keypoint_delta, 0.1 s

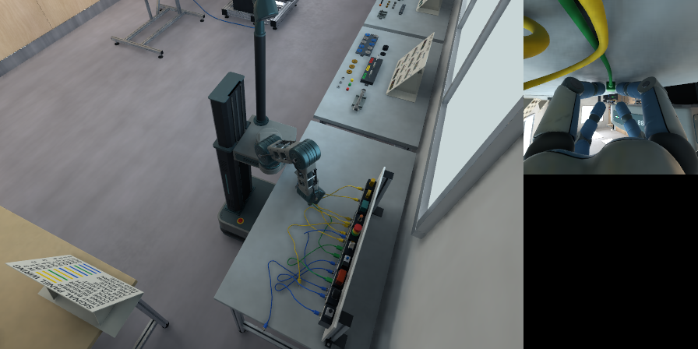R 212 1354 979, -8 59 81, -75 -57 34, 33, tips 0 -26 157, 26 0 157, 0 26 158, -26 0 157. Base. Camera 1385, -1 81 59, 100 1 0

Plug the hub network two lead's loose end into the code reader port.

R500502499494494503508506496t500505500i496500500m500495500r505500500 B500500500
